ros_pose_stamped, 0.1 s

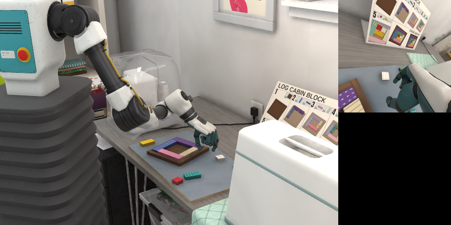R 296 -513 70, 0 0 -100, 1 -100 0, 23, tips 15 21 124, 15 73 125, 7 44 74, -10 40 64, -21 39 59. Base. Camera -1312 -894 841, 89 29 -35, 29 -95 -5
pose: {position: {x: 0.2957, y: -0.5127, z: 0.0705}, orientation: {x: 1.000, y: 0.006, z: -0.001, w: 0.000}}
gripper: {position: 0.0226}
thumb: {thumb_x: 0.0148, thumb_y: 0.0209, thumb_z: 0.1243}
index: {index_x: 0.0151, index_y: 0.0732, index_z: 0.1250}
middle: {middle_x: 0.0066, middle_y: 0.0438, middle_z: 0.0738}
ring: {ring_x: -0.0099, ring_y: 0.0402, ring_z: 0.0640}
little: {little_x: -0.0213, little_y: 0.0388, little_z: 0.0588}
base: {forward: 0.0000, left: 0.0000, turn_left: 0.000}

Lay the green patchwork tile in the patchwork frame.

pose: {position: {x: 0.2812, y: -0.5534, z: 0.0710}, orientation: {x: 0.991, y: 0.132, z: -0.001, w: 0.000}}
thumb: {thumb_x: 0.0149, thumb_y: 0.0209, thumb_z: 0.1243}
index: {index_x: 0.0152, index_y: 0.0723, index_z: 0.1250}
middle: {middle_x: 0.0066, middle_y: 0.0439, middle_z: 0.0740}
ring: {ring_x: -0.0099, ring_y: 0.0402, ring_z: 0.0660}
little: {little_x: -0.0214, little_y: 0.0388, little_z: 0.0596}
